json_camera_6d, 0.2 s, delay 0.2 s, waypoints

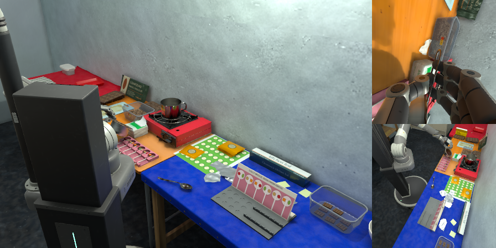R -430 -43 1805, 67 14 73, 20 -98 0, 0, tips 0 -9 175, 30 5 178, 0 9 179, -30 -5 174. Base. Camera 917, -1 -89 -46
{"arm": {"position": [-0.430, -0.043, 1.805], "rotation": [-0.714, -0.149, 0.684, 0.202, -0.979, -0.003], "gripper": 0.000, "thumb": [0.000, -0.009, 0.175], "index": [0.030, 0.005, 0.178], "middle": [0.000, 0.009, 0.179], "ring": [-0.030, -0.005, 0.174]}, "base": [0.000, 0.000, 0.000]}

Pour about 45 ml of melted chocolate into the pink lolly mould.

{"arm": {"position": [-0.431, -0.042, 1.804], "rotation": [-0.714, -0.145, 0.685, 0.199, -0.980, 0.000], "gripper": 0.000, "thumb": [0.000, 0.009, 0.166], "index": [0.030, -0.006, 0.173], "middle": [0.000, -0.006, 0.173], "ring": [-0.030, -0.004, 0.173]}, "base": [0.000, 0.000, -0.001]}
